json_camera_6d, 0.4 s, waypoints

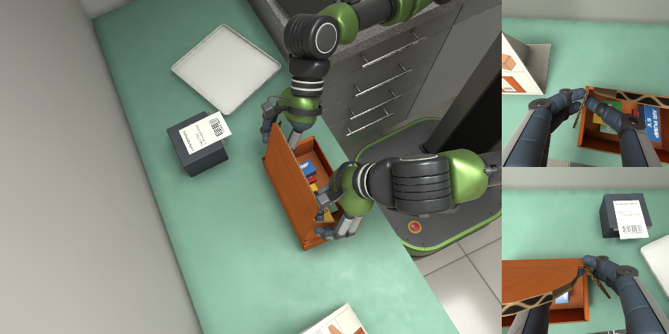R 46 -59 792, -40 49 78, -43 -85 31, 3, tips 0 -9 142, 12 5 145, -12 18 146. L 137 111 707, -32 64 70, -42 -76 49, 0, tips 0 8 142, 12 -7 144, -12 -12 145. Base. Camera 1656, -13 -39 -91
{"right": {"position": [0.046, -0.059, 0.792], "rotation": [-0.809, 0.210, -0.550, -0.430, -0.848, 0.309], "gripper": 0.003, "thumb": [0.000, -0.009, 0.142], "index": [0.012, 0.005, 0.145], "middle": [-0.012, 0.018, 0.146]}, "left": {"position": [0.137, 0.111, 0.707], "rotation": [-0.848, 0.137, -0.512, -0.422, -0.760, 0.495], "gripper": 0.000, "thumb": [0.000, 0.008, 0.142], "index": [0.012, -0.007, 0.144], "middle": [-0.012, -0.012, 0.145]}, "base": [0.000, 0.000, 0.000]}

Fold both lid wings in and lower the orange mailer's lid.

{"right": {"position": [0.056, -0.054, 0.796], "rotation": [-0.883, -0.054, -0.466, -0.213, -0.839, 0.500], "gripper": 0.000, "thumb": [0.000, -0.007, 0.141], "index": [0.012, -0.001, 0.143], "middle": [-0.012, 0.010, 0.144]}, "left": {"position": [0.142, 0.106, 0.716], "rotation": [-0.683, 0.324, -0.655, -0.622, -0.727, 0.289], "gripper": 0.000, "thumb": [0.000, 0.006, 0.142], "index": [0.012, -0.004, 0.143], "middle": [-0.012, -0.004, 0.143]}, "base": [0.000, 0.000, 0.000]}
